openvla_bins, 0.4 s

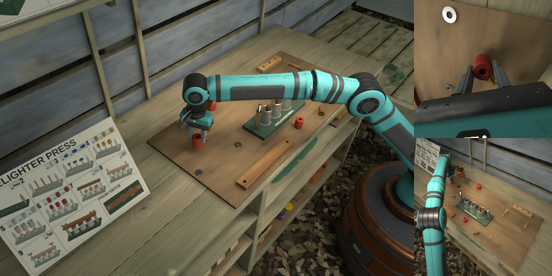R -36 1 1251, 0 71 70, -94 -24 25, 38. Camera 960, 0 -71 -70

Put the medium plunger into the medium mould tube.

182 78 126 128 131 132 65
